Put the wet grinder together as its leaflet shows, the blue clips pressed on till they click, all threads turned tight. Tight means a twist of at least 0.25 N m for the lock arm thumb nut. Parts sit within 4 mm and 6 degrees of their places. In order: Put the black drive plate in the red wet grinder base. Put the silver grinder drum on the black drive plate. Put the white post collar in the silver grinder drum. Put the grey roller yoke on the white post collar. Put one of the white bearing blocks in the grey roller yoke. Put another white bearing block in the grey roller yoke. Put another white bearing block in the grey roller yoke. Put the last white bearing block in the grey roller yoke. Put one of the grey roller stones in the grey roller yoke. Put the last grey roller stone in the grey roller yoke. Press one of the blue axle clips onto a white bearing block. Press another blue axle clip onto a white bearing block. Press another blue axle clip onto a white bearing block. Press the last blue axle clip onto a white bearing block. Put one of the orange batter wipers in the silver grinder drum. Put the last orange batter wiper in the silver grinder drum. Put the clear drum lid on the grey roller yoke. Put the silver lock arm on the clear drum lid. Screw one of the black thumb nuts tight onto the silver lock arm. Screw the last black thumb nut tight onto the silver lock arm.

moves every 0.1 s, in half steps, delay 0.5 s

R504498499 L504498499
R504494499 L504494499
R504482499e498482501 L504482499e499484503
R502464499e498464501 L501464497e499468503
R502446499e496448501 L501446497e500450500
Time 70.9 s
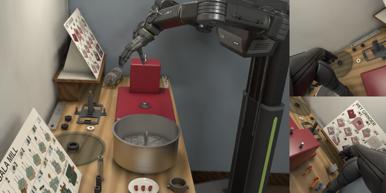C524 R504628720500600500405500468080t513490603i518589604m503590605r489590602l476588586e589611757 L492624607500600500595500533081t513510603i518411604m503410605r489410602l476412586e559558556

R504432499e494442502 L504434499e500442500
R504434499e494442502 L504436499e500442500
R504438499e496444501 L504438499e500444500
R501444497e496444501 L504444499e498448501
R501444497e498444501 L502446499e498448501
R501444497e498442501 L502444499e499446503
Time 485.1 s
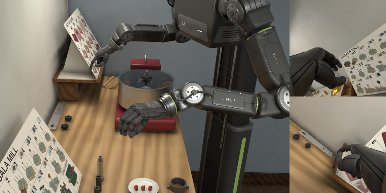C524 R453651649498600501400498503000t527565580i524592602m504533554r492531549l481532546e545608681 L493626467448582475574557535023t512478604i518443606m503443606r489442602l477441592e607611495

R410598459
R411594457
R422582459
R434568464
R452550473
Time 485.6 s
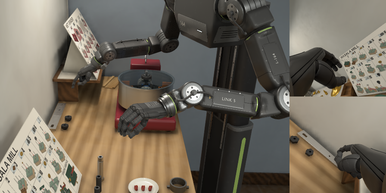C524 R431674640496600500400496498000t527565580i524592602m504533554r492531549l481532546e527617669 L493626467448582475574557535023t512478604i518443606m503443606r489442602l477441592e607611495

R465534482
R482520491499500503500
R492510496
hold
hold
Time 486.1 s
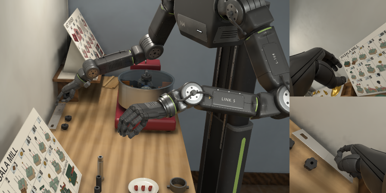C524 R417689633496600500400496497000t527565580i524592602m504533554r492531549l481532546e510620654 L493626466448582475574557535023t512478604i518443606m503443606r489442602l477441592e608611495

hold
R494510502
R489524504
R488532502
R492534502
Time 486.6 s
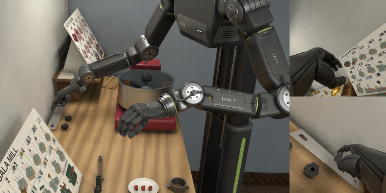C524 R415691631495600500400495497000t527565580i524592602m504533554r492531549l481532546e507619651 L493626466448582475574558535023t512478604i518443606m503443606r489442602l477441592e608611495

R498530501
R503524501
R513516502
R524508503
R530502501
R532500502i500498501
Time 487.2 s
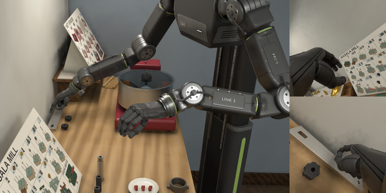C524 R413697632495600500400495497000t527565580i524592602m504533554r492531549l481532546e502618647 L493626466448582475574557535023t512478604i518443606m503443606r489442602l477441592e608611495

R523498501
R513496502i500496502
R504482501
R500464500
R502448499i500497501
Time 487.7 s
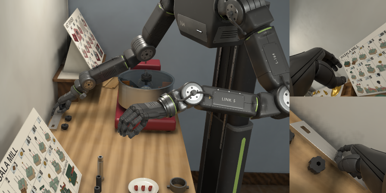C524 R416699632495600500400495497000t527565580i524595601m504533554r492531549l481532546e506620647 L493626466448582475574557535023t512478604i518443606m503443606r489442602l477441592e608611495

R506442500i500499500
R509448501i500501499
R509460501
hold
hold
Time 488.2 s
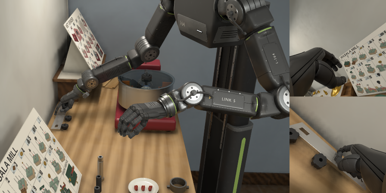C524 R418696632495600500400495497000t527565580i524591603m504533554r492531549l481532546e509620650 L493626466448582475574557535023t512478604i518443606m503443606r489442602l477441592e608611495

R500496500
hold
hold
hold
R503498501
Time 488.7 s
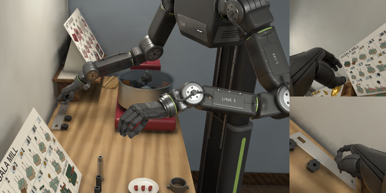C524 R419688632495600500400495497000t527565580i524592602m504533554r492531549l481532546e512620654 L493626466448582475574558535023t512478604i518443606m503443606r489442602l477441592e607611495

Rt500495506i499500500m500500503
Rt498477519i498499501m500500518r500501501
Rt492448526i496497502m500522544r500500501l501500501
Rt488436518i496495503m501550546r500501504l501501503
Rt488447506i498497502m501550531r500502506l501500502
Rt491467498i499499501m501535509
Rm501517500l500500501
hold
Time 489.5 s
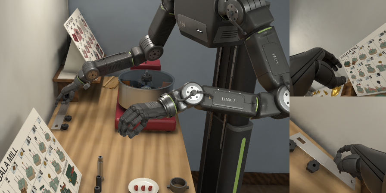C524 R419687632495600500400495497004t526545598i522591603m504533574r492532550l482532546e512620654 L493626466448582475574557535023t512478604i518443606m503443606r489442602l477441592e607611495

Rt499503501i500499501m500498500l500501502
R498500501t500510501i500493501m500490500
R496502499t500515501i500488501m500488500
R492506496502500499500t500512500i500487500m500488500
R490508495501500497500t500508500i500490500m500495500
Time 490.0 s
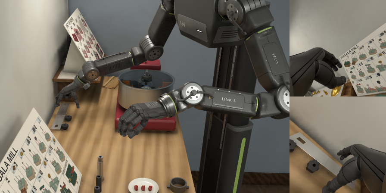C524 R419687632495600500400495497080t513491604i520589604m505587605r492534555l482532549e512620654 L493626466448582475574557535023t512478604i518443606m503443606r489442602l477441592e607611495

R487510493t500504500i500496500m500495500
R486512494501500496500t500504500m500499500
R484512495t500508500i500498500m500496500r500500499l500500499
R484512495t500500499i500501500m500499500r499500500l501500500
R485512492499500498500t500498500i500499500r499500500
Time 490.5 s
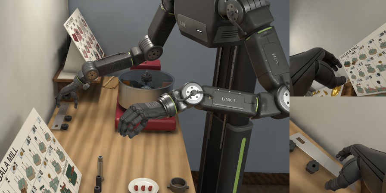C524 R418688632495600500400495497057t513505605i520575605m505574605r492534556l482533550e511620653 L493626467448582475574557535023t512478604i518443606m503443606r489442602l477441592e607611495

R485510492499500496500i500499500r500500501
R487510493
R486510496
R491514497501500497500
R493516498r500500499
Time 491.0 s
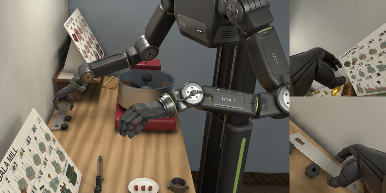C524 R415691630497600501400497497048t513511604i520572606m505571605r491534555l482533550e505619649 L493626466448582475574557535023t512478604i518443606m503443606r489442602l477441592e608611495

R496520499
R498522501
R499520503
R501516502t500501500i500499500m500498500
R500510500t500504500i500496500m500495500
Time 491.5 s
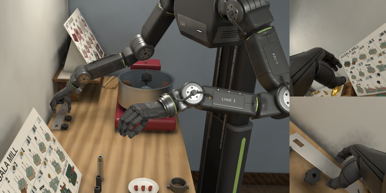C524 R412694629500600500400500497051t512508605i520571606m505571605r492534556l483533550e501618646 L493626466448582475574557535023t512478604i518443606m503443606r489442602l477441592e608611495

R498506501i500495500m500495500
Rt500504500m500495500
Rt500504500i500495500m500495500
Rt500504500i500495500m500495500
Rt500504500i500494500m500495500
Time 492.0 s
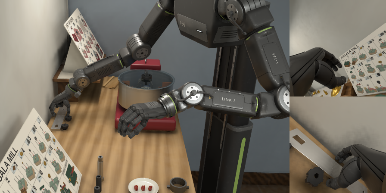C524 R411698629500600501400500497050t512508605i520571606m505570605r492534555l483533550e498617643 L493626466448582475574557535023t512478604i518443606m503443606r489442602l477441592e608611495

Rt500499500i500494500m500499500
Rt501511498i500495499m500495498l500500499
Rt502525494i499489497m500489496r500500498l500500498
Rt503537487i498484495m499484494
Ri498483495m499484494r500500497l501500498
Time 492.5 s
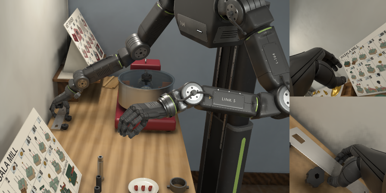C524 R411699629500600501400500497037t513513605i520563606m505563606r492534555l483533550e497617642 L493626466448582475574557535023t512478604i518443606m503443606r489442602l477441592e608611495

Rt503536487i498481495m499482494l501500498
Rt504535487r500500498
Rr500500498l500500498
hold
Rr500500498l500500498
hold
Rr500500498l500501498
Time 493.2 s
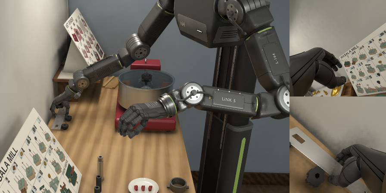C524 R411699629500600501400500497034t513515605i520561605m505562605r492533552l483533546e497617642 L493626466448582475574557535023t512478604i518443606m503443606r489442602l477441592e608611495

hold
R502490499
R505468496
R512442492r500501499l500501499
R527414479501502502500
R541394470
R551382463503504501500e564516537
R558380463503504501500m499482493r499501499e558512532
R563380468501504502500e554508531
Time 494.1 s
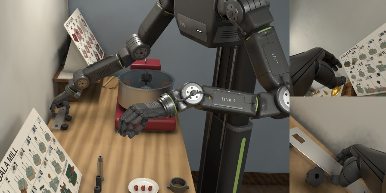C524 R411695628500600501400500497034t513515604i520562606m505562605r492534548l482534543e500618645 L493626466448582475574557535023t512478604i518443606m503443606r489442602l477441592e608611495

R567382479
R572382490499500503500
R575382498499498503500
R576384503497498503500
R576386510497496503500
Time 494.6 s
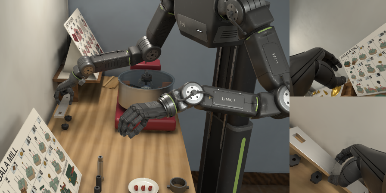C524 R421673622499600502400499499034t513515604i520562606m505562605r491535547l482535543e513621652 L493626466448582475574557535023t512478604i518443606m503443606r489442602l477441592e608611495

R578388522
R577396539498496501500e538472568
R576410562e536446600
R572426582499498496500e536422623
R563446600500500494500e540396634
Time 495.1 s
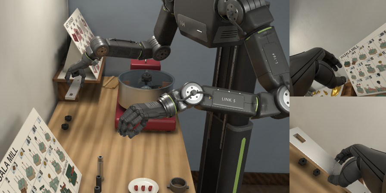C524 R435649621496600501400496499034t513515605i520562606m504562605r491535547l482535543e524621660 L493626467448582475574558535023t512478604i518443606m503443606r489442602l477441592e608611495

R553464603500500494500e544382627
R540478594500500494500t502535487m500482493r500501500e543384604
R530486576501498496500e541410571
R520490557
R514492538501500497500
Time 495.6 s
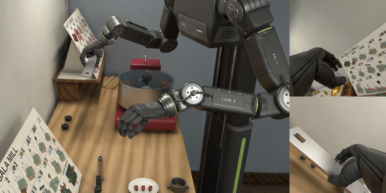C524 R450632634496600500400496498034t513515605i520562606m504562605r491535547l482535543e533609680 L493626466448582475574558535023t512478604i518443606m503443606r489442602l477441592e608611495

R508494520
hold
hold
R503498501
hold
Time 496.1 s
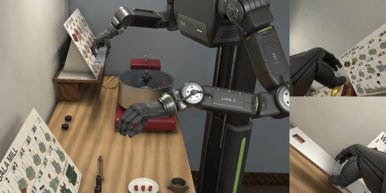C524 R456629648499600499400499497033t512515604i520562606m505562605r491536547l482535543e541593694 L493626467448582475574558535023t512478604i518443606m503443606r489442602l477441592e607611495

hold
hold
hold
R504498499
hold
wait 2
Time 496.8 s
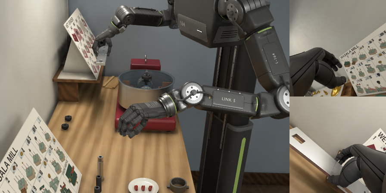C524 R457629650499600500400499498033t512515604i520562606m505562605r491536547l482535543e542593694 L493626467448582475574557535023t512478604i518443606m503443606r489442602l477441592e607611495

B498500500
B490502500
B477504500
B463506500
B452507500
B445508500
B441509500
B441509500
B444509500
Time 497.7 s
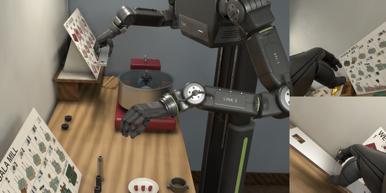C524 R462630652500600500400500498033t512515604i520562606m505562605r491536547l482535543e552593697 L498627468449582475574557535023t512478604i518443606m503443606r489442602l477441592e617611497

B451508500
B461506500
B474504500
B487502500
hold
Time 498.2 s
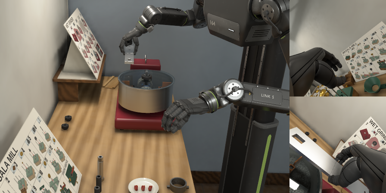C524 R493629661499600500400499498033t512515604i520562606m505562605r491536547l482535543e580593706 L529626477448582475574558535023t512478604i518443606m503443606r489442602l477441592e645611506

hold
hold
hold
hold
hold
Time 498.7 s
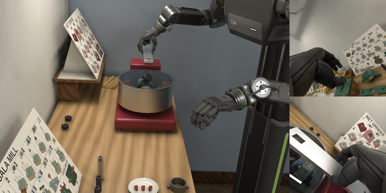C524 R508629665499600500400499498033t512515604i520562606m505562605r491536547l482535543e591593709 L544625482448582475574558535023t512478604i518443606m503443606r489442602l477441592e657611509

hold
hold
R501510496
R505522494
R508526493502500499500
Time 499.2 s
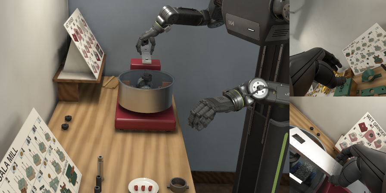C524 R507629665499600500400499498033t512515604i520562606m505562605r491536547l482535543e592593709 L543626481448582475574558535023t512478604i518443606m503443606r489442602l477441592e657611509

R506520494
R505512496
hold
hold
hold
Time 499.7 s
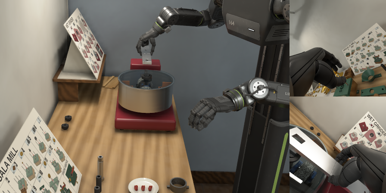C524 R507631664500600500400500498033t512515604i520562606m505562605r491536547l482535543e592594708 L543626481448582475574557535023t512478604i518443606m503443606r489442602l477441592e657611509

hold
R502498499501500502500
R502504499
R502508499501500504500
R501510502
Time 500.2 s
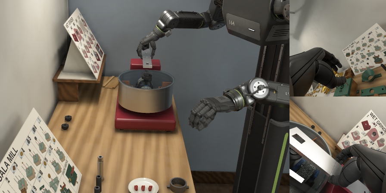C524 R507634664500600501400500498033t512515604i520562606m505562605r491536547l482535543e592594708 L543626481448582475574557535023t512478604i518443606m503443606r489442602l477441592e657611509

R503512501
R503512501
R502512499
R502512499
R502512499
R502512499
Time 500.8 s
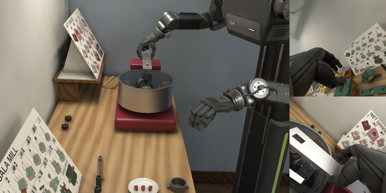C524 R507636664498600501400498498033t512515604i520562606m505562605r491536547l482535543e593595707 L543626481448582475574557535023t512478604i518443606m503443606r489442602l477441592e657611509

R502512499
R502512499
R502512499
R502512499
R502512499
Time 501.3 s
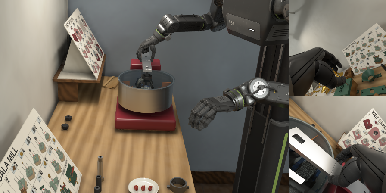C524 R507639664498600501400498498033t512515604i520562606m505562605r491536547l482535543e594596706 L543626481448582475574557535023t512478604i518443606m503443606r489442602l477441592e657611509

R502512499
R502508499
Rt504535487i498480494
R503504501
R502498499
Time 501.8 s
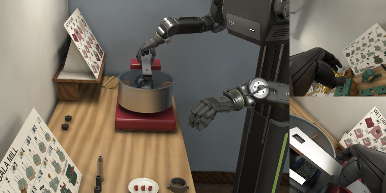C524 R507642664498600501400498498033t512515604i520562606m505562605r491536547l482535543e594597705 L543626481448582475574557535023t512478604i518443606m503443606r489442602l477441592e657611509

hold
hold
hold
R502494499
hold
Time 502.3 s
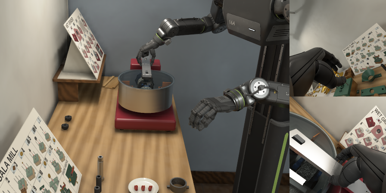C524 R507643664498600501400498498033t512515604i520561606m505562605r491536547l482535543e595598705 L543626481448582475574558535023t512478604i518443606m503443606r489442602l477441592e657611509

R503496501
R503498501
R503500501
R502502499
R502502499t502521495i499489497m500490497
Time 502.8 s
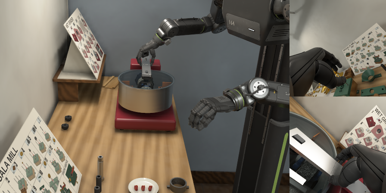C524 R507643664498600501400498498033t512515605i520561606m505562605r491536547l482535543e595598705 L543626481448582475574558535023t512478604i518443606m503443606r489442602l477441592e657611509

Rt500502500i500499500m500499500
Rt500499500i500501500m500501500
R502496499t500499500i500502500m500502500
Rt500499500i500502500m500502500
Rt500499500i500503500m500502500
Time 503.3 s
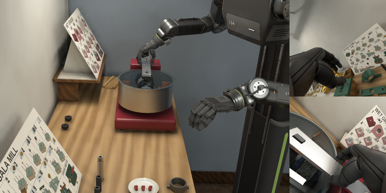C524 R507644664498600501400498498034t513515605i520562606m505562605r491536547l482535543e595598705 L543626481448582475574557535023t512478604i518443606m503443606r489442602l477441592e657611509

Rt500493499i500507500m500507500r500499502l500499502
Rt500495500i500506500r500498505l500499504
Rt500497500m500504500r500500504l500499503
R503496501t500503500i500498500m500499500r500499506l501499506
R503482501t500508500m500496499l501499504
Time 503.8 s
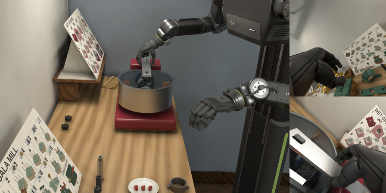C524 R507643664498600501400498498041t513511605i520565606m505565606r491536547l482535543e595598705 L543626481448582475574558535023t512478604i518443606m503443606r489442602l477441592e657611509

R503462501t500502500i500499500m500498500
R500448500t500506499i500498499m500497499
R502442499t500499500i500500499m500501500
R502448499
R502460499i500501500m500501500
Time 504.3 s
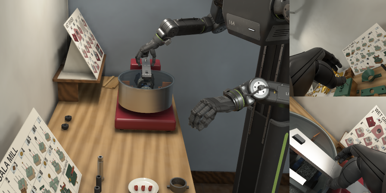C524 R507643664498600501400498498045t513510605i520568606m505568605r491534554l482533549e595597705 L543626481448582475574558535023t512478604i518443606m503443606r489442602l477441592e657611509

R500476500
hold
hold
hold
hold
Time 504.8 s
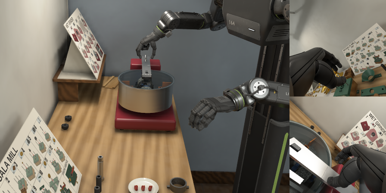C524 R507632664498600501400498498043t513512605i520568605m505568605r491534555l482533550e593595707 L543626481448582475574558535023t512478604i518443606m503443606r489442602l477441592e657611509

B502500500
B510498500
B522496500
B534495501
R489504497 B544494501
B552492501
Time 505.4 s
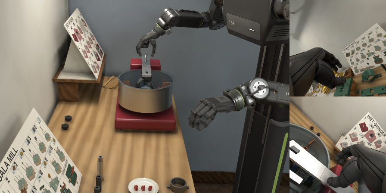C524 R507631664498600501400498498044t512511605i520568605m505568605r491534555l482533550e592595707 L543626481448582475574558535023t512478604i518443606m503443606r489442602l477441592e657611509

B556491501
B557491501
B555492501
B551493501
B543494501
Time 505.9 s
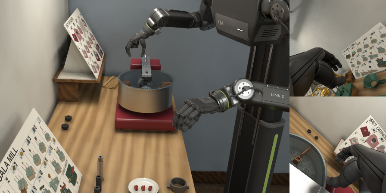C524 R485631657498600501400498497044t512511605i520568605m505568605r491534555l482533550e574595702 L521626474448582475574558535023t512478604i518443606m503443606r489442602l477441592e638611504

B533495501
B521497501
B509498500
hold
hold
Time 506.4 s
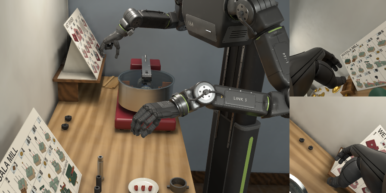C524 R459631649498600501400499497044t512511605i520568605m505568605r491534555l482533550e547594694 L496626466449582475574557535023t512478604i518443606m503443606r489442602l477441592e612611496

hold
hold
hold
hold
hold
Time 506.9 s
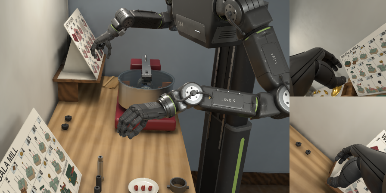C524 R457631648498600501400498497044t512511605i520568605m505568605r491534555l482533550e542594692 L494625466448582475574558535023t512478604i518443606m503443606r489442602l477441592e607611495

hold
hold
hold
hold
R489518491
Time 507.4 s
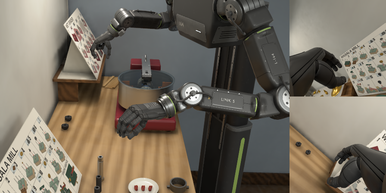C524 R456631648498600501400498497044t512511605i520568605m505568605r491534555l482533550e541594692 L493626465448582475574557535023t512478604i518443606m503443606r489442602l477441592e607611494

R478538482500498500500
R461564468500496500500
R448582460
R439594452500494500500
R434600449
